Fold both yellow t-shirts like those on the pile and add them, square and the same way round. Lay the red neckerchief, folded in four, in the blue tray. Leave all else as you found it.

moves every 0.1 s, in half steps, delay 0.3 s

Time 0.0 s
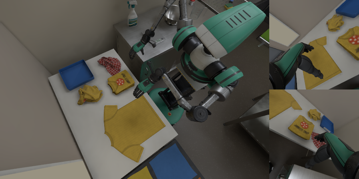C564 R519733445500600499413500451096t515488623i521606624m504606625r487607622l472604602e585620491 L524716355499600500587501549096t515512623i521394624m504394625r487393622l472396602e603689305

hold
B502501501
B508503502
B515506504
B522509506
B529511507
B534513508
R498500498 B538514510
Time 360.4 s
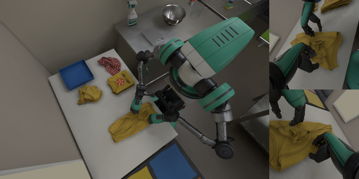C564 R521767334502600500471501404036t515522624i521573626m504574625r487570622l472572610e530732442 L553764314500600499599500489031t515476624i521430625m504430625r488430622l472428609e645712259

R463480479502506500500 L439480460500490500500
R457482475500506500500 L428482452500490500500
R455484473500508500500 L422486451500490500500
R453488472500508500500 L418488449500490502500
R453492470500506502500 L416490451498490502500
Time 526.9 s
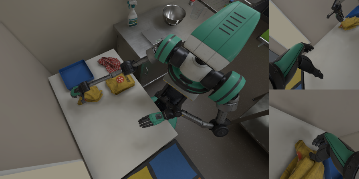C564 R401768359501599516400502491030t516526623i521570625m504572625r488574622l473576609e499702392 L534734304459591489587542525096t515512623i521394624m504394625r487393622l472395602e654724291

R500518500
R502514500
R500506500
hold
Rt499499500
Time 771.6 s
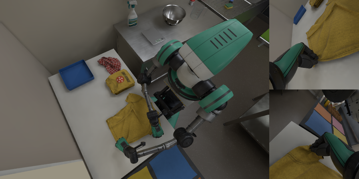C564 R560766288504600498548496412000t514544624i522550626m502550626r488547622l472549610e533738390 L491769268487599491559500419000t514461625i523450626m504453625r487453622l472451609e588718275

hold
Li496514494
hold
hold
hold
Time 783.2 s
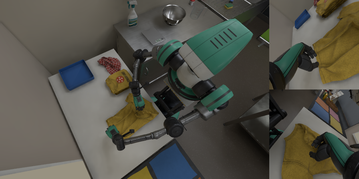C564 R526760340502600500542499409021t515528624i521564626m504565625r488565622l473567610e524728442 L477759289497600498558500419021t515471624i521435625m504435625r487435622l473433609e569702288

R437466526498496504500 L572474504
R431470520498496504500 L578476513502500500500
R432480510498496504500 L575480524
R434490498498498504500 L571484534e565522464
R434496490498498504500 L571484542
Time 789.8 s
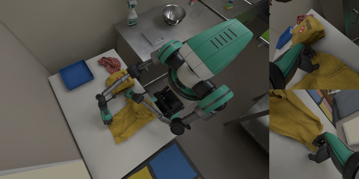C564 R464775315490599490551496414039t516520624i521574626m504574625r488574622l473577610e511719398 L507772365498600500558501418033t515478624i521430625m504429625r487429622l473426609e588732295

hold
Li501499500
R500506500t499506500i500495500m500495500r500495500l500498500 L500504498500500500500t500495500i501506500m500505500r500505500l500505500
L500506498
Rt499507499i499494500m500495500r500494500l500497500 Lt500495500i500507500m500505500r500505500l500505500
R500504500t500507499i500494500m500495500r500494500l500497500 Lt500496500i500507499m500505500r500505500l500505500
Ri500494500m500495500r500494500l500497500 Lt500496500i500507499m500505500r500505500l500505500
Rt501504500i500494500m500495500r500494500l500497500 L500504498t500495500i500506500m500505500r500505500l500505500
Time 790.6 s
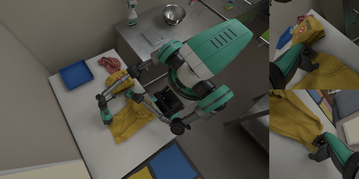C564 R464775315490599490551497414033t515522625i521570626m504570625r488570622l473575610e511719398 L507772365497600500557502418027t515475624i521433626m504433625r487432622l473430609e588733295

Rt500503500i500494500m500495500r500494500l500496500 Lt500495500i500504500m500505500r500505500l500505500
Rt500503500i500494500m500495500r500494500l500496500 Lt500495500i500505500m500505500r500505500l500505500
R500506502500500500500t500504500i500494500m500495500r500494500l500495500 Lt500495500i500505500m500505500r500505500l500505500
Rt500504500i500493499m500495500r500494500l500494500 Lt500494500i500505500m500505500r500505500l500505500
Rt500504500i500493499m500495500r500494500l500494499 Lt500494500i500506500m500505500r500505500l500505500
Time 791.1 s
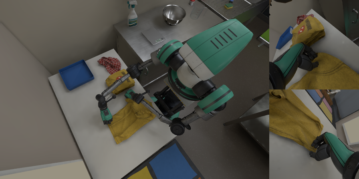C564 R464775314490599490551496414016t515530624i521561626m504562625r488560622l473570610e511719398 L507772365498600500558501418011t515468625i521443625m504441625r487441622l472439609e588732295

Rt500504500i500494500m500495500r500494499l500494499 L500506500t500494500i500506499m500505500r500506500l500505500
Rt500504500i500495500m500495500r500494499l500495500 Lt500493500m500505500r500506500l500505500
Rt500505500i500494499m500495500r500495500l500496500 Lt500497499m500505500r500505500l501505500
Rt500505500m500495500l500496500 L500506498t501487496i499506498m500502499
Rt500506500m500495500l500495500 Lt502479493i498511496m500504497
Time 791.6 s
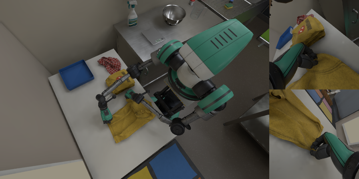C564 R464775314490599489551496414003t515535624i521553626m504554625r488551622l473561609e511719398 L507772365498600500558502418000t515464625i521449626m504448626r487448622l472446609e588732295

Rt500506498i499495498m500498498l500493500 L500504498t503473490i498513494m501505496
Rt501514495i499490496m500495497l500493500
Rt502522491i498486494m501493496
Rt503524491i498485494
L500506500
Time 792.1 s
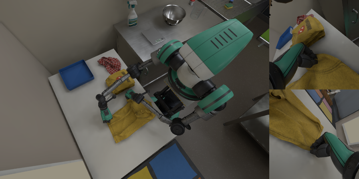C564 R464775314490599489551496414000t515538625i521551626m504550626r488547622l472552609e511719398 L507772365498600500557501418000t514461625i520449626m504450625r487453622l473451609e588732295

R498504502t503523491
R498504500 L500504498
R500506498 L500504496
R502506496 L502506496
R504506496 L504506494m500507497
R504506494 L504506492
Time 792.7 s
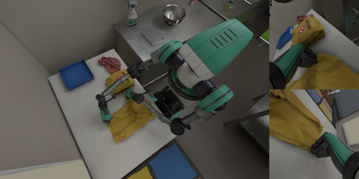C564 R464775314490599489551496414000t514538625i520550625m505549626r488547622l472549609e511719397 L507772365498600500557502418000t514461625i520448626m505449625r487453622l473451609e588733294

R504504494 L504506492
R504504494 L504506492
R504506494 L504506492
R504506494 L504506492
R504504494 L506506492
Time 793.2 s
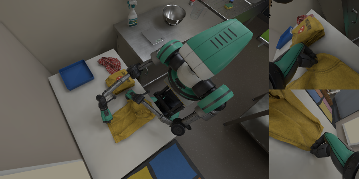C564 R465775313490599490551496414000t514538625i520550625m505549626r488547622l472549609e511719397 L508772364497600500557502418000t513460625i520448626m504450625r487453622l473451609e589733293

R504504494 L506506492
R504506494 L504506492
R504506494 L504506492
R504504494
R504504494
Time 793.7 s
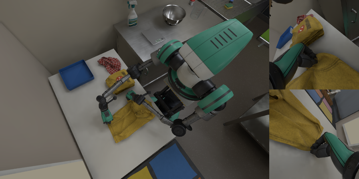C564 R466775312490599489551496414000t514538625i520550625m505549626r488547622l472549609e511719396 L509772363497600500557502418000t513460625i520448626m504450625r487453622l473451609e590733292

hold
R502506498
hold
R500506500
hold
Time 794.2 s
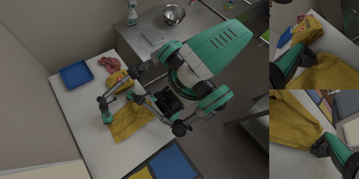C564 R467775310490599489551496414000t514538625i520550625m505549626r488547622l472549609e512719395 L509772362497600500557502418000t513460625i520448626m504450626r487453622l473451609e590733292

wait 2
R500504502 L502502494500500500500
R500500502502500500500 L502498492502500500500
R500496500 L504490492
R502490500504500502500t503520492i500487495m500494497 L504482494502500500500
R502486502t502514495i500491496m500495498 L504478494504500500500
R502484502504500502500t501512496i499492497m500496498 L506478492
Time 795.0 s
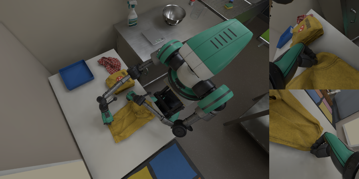C564 R467775310490599490551497414000t514538625i520550625m505549626r488547622l472549609e511719395 L510772361497600501557502418000t513460625i520448626m504450626r487453622l473451609e591733291

R502486500 L506482492502500500500
R502488498502500502500 L502484494502500500500
R500492500 L502486496
R500494502502500500500 L502490498
hold
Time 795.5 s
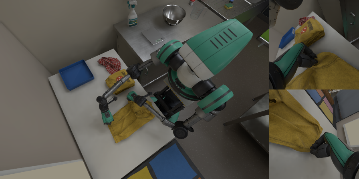C564 R467772311488599493551500414000t514538625i521549625m504549626r488547622l472549609e511719396 L511767360497600503557504418000t513460625i520448626m504450626r487453622l473451609e592733289

L500498498
hold
hold
hold
R500496500 L502494498502500500500
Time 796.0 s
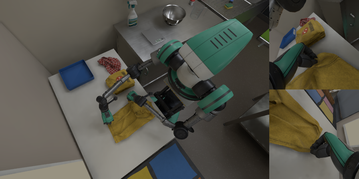C564 R467771311488599494551501414000t514538625i521549625m504549626r488547622l472549609e511718396 L511765359497600504557505418000t513460625i520448626m504450626r487453622l473451609e592732288

R500494498502500502500 L504488496
R500490498 L506480494502500502500
R502490498502498502500 L508476490502500502500
R502488500502498502500 L510476488504500502500
R502490500504500502500 L510476486504502502500
R502490500504500502500 L509480484504500502500
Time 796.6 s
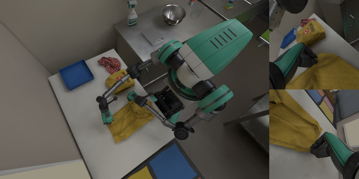C564 R467769310487599495551502414000t514538625i521549625m504549626r488547622l472549609e510718396 L512762358496600505557506418000t513460625i520448626m504450626r487453622l473451609e593732286

R502492498504500502500 L509480484504500504500
R502492496504500502500 L511482482504500504500
R504492494502500504500 L513484480504500502500
R504492494502500504500 L513486478504500502500
R504494494504500502500 L515488477504500502500
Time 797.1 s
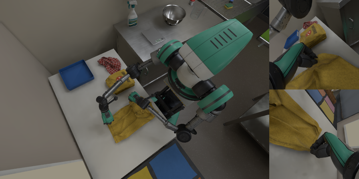C564 R467767310485599498552506415000t514538625i521549625m504549626r488547622l472549609e510717396 L514757354494599508557510418000t513460625i520448626m504450626r487453622l473451609e596731283

R506496494504500502500 L515490477504500504500
R506496492504500502500 L515494475506500504500
R506498492504500502500 L515498475506500504500
R506498492504500502500 L515502475506500504500
R506500492506500504500 L515504473506498504500
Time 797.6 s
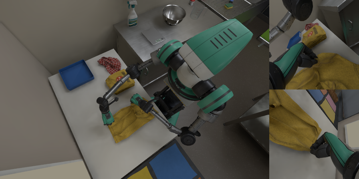C564 R468766309483598501552510415000t514538625i521549625m504549626r488547622l472549609e510716394 L518753348491599513557516419000t513460625i520448626m504450626r487453622l473451609e603732277

R506498492506500504500 L517504473506498504500
R508498492504500504500 L515504475506498504500
R508498490504500504500 L515506477506498504500
R506500490504500502500 L513508480506500504500
R504500492504500502500 L513512478506500504500
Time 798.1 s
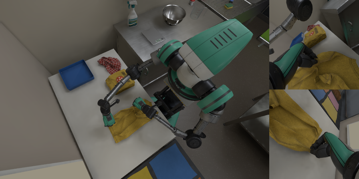C564 R469765307480598506551515416000t514538625i521549625m504549626r488547622l472549609e510715392 L522754342487597518557522421000t513460625i520448626m504450626r487453622l473451609e613732273

R504504492504500502500 L511514480506498504500
R506506492504500502500 L513518482506498504500
R506504492504500502500 L511518484506498504500
R504504494 L510518486
R502504496502500502500 L506514490502500502500
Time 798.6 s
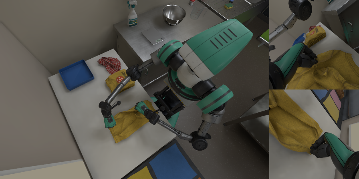C564 R471766304478597509551519416000t514538625i521549625m504549626r488547622l472549609e511714388 L525757336483596523557529423000t513460625i520448626m504450626r487453622l473451609e622732271

R502504498502500502500 L504510494502500502500
hold
hold
L500500500
hold
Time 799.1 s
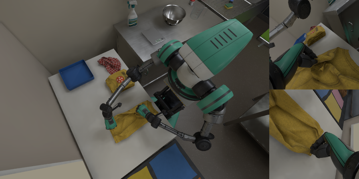C564 R471767303477597512551522417000t514538625i521549625m504549626r488547622l472549609e511713387 L527761333481595526557533424000t513460625i520448626m504450626r487453622l473451609e626733271

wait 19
R502500496 L502500498
R502500492 L506502496502500502500
R504500490 L508502492
R506500488 L510504490
R506500488 L508504490
R504502488 L508506490502500502500
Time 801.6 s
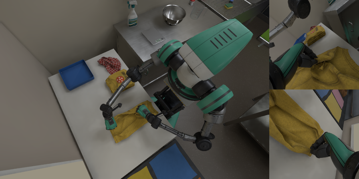C564 R472767302477597511551522417000t514538625i521549625m504549626r488547622l472549609e511713386 L528761333480594527556533425000t513460625i520448626m504450626r487453622l473451609e627733270

R504504490 L506508490
R504506490 L506510492
R504508492 L506508494
R504508494 L506508494
R502508496 L504506496
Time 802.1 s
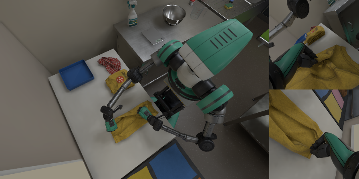C564 R473768299477597512551522417000t514538625i521549625m504549626r488547622l472549609e512712383 L530763330479594528556535425000t513460625i520448626m504450626r487453622l473451609e630732270

R502506496 L502504498
hold
hold
L500500500
hold
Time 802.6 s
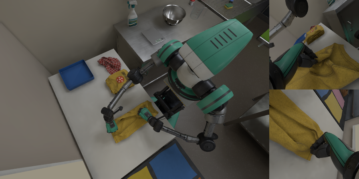C564 R474770298477597512551522417000t514538625i521549625m504549626r488547622l472549609e513712381 L530764329479594528556535425000t513460625i520448626m504450626r487453622l473451609e632732270

L500500500
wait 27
R500502500496502496500 L500500500494500496500i500515494
R500506500494502494500t502510497i500496499m500499499r500503500l500503500 L500502500490498492500t503481493i500511496m500503498r500497500l499497500
R498506500490502492500t501501499i500508502m499507500r500506499l499510501 L500502500488498488500t502495497i500499499m500495499r500494499l498490501
R500504498490500492500t501492500i500514501m500513500r499516500l499515501 L502504500486500488500t501509499i499489500m500490499r499484500l499484501
R502504498488500492500t501489500i499514500m500511500r500514500l500516500 L502502498484500489500t501513500i500487500m500489500r500488500l500485500
